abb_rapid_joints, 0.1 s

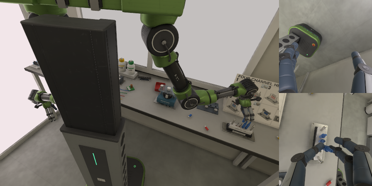R joints 70 26 77 13 -77 101, 259 -819 988, -33 -40 -86, -94 5 34, 16, tips 0 -11 145, 12 30 146, -12 13 148. L joints 80 -1 77 33 -66 122, 196 548 764, -4 -24 -97, 87 47 -15, 126, tips 0 75 145, 12 -74 147, -12 -74 147. Torso joints 744. Base. Camera -487 -251 1663, 77 13 -63, 19 -98 4
T_ROB_R: MoveAbsJ [69.8,25.6,77.3,12.6,-76.6,100.6], vmax, fine, tool0;
T_ROB_R: g_MoveTo 15.5;
T_ROB_R: Set_thumb [0.0,-11.5,144.9];
T_ROB_R: Set_index [11.5,29.6,146.4];
T_ROB_R: Set_middle [-11.5,12.7,148.0];
T_ROB_L: MoveAbsJ [80.0,-1.1,77.1,33.2,-66.0,122.4], vmax, fine, tool0;
T_ROB_L: g_MoveTo 126.1;
T_ROB_L: Set_thumb [0.0,75.2,145.4];
T_ROB_L: Set_index [11.5,-74.1,146.5];
T_ROB_L: Set_middle [-11.5,-74.1,146.5];
Set_torso [744.3];
Set_base [0.0,0.0,0.0];

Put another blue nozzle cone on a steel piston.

T_ROB_R: MoveAbsJ [69.8,26.0,76.3,12.7,-76.8,100.7], vmax, fine, tool0;
T_ROB_R: g_MoveTo 1.0;
T_ROB_R: Set_thumb [0.0,-9.0,143.2];
T_ROB_R: Set_index [11.5,29.8,146.4];
T_ROB_R: Set_middle [-11.5,9.0,146.7];
Set_base [0.0,0.1,0.0];
